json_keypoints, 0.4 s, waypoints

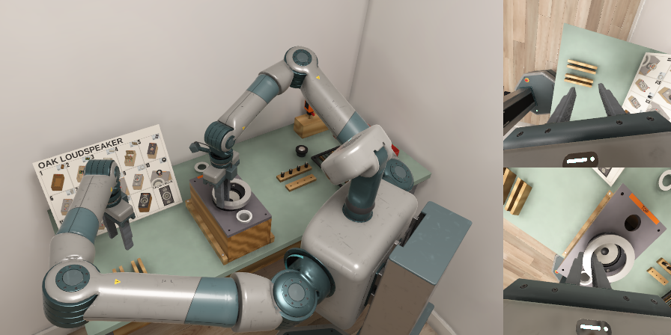R 481 0 982, 0 0 -100, 17 -99 0, 19. L 600 305 987, 0 0 -100, 100 5 0, 56. Base. Camera -169 681 1990, 46 -58 -68, -77 -64 2
{"right": {"points": [481.7, 0.9, 1102.3, 478.1, 19.7, 982.2, 484.6, -18.9, 982.3]}, "left": {"points": [599.8, 304.9, 1107.1, 638.2, 306.6, 987.2, 562.2, 302.8, 987.0]}, "base": [0.0, 0.0, 0.000]}

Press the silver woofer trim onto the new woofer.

{"right": {"points": [489.0, 1.3, 1096.3, 485.6, 17.7, 976.3, 491.4, -15.4, 976.3]}, "left": {"points": [600.1, 303.5, 1107.1, 638.2, 306.1, 987.2, 562.2, 302.5, 987.1]}, "base": [0.1, -0.3, 0.001]}
